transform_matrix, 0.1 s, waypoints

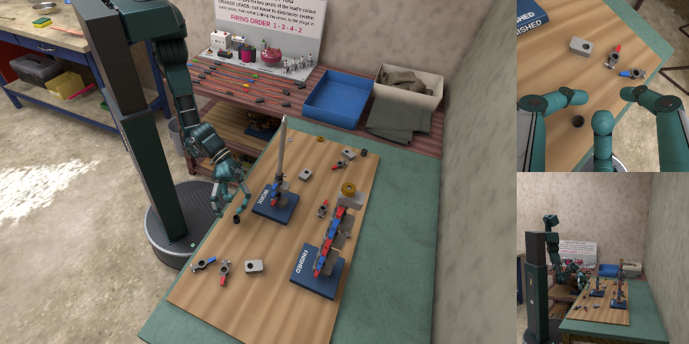R -17 -536 113, -36 -57 -73, -78 62 -10, 41, tips 0 -30 147, 30 17 153, 19 -11 99. Base. Camera -241 -1007 842, 39 56 -73, 83 -56 2
matrix: -0.506 -0.782 -0.362 -0.017 -0.540 0.615 -0.575 -0.536 0.673 -0.095 -0.734 0.113; gripper: 0.041; thumb: 0.000 -0.030 0.147; index: 0.030 0.017 0.153; middle: 0.019 -0.011 0.099
base: 0.000 0.000 0.000

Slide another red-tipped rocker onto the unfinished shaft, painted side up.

matrix: -0.503 -0.786 -0.359 -0.083 -0.541 0.611 -0.579 -0.597 0.674 -0.097 -0.732 0.075; thumb: 0.000 -0.031 0.147; middle: 0.019 -0.010 0.099
base: 0.000 0.000 0.001
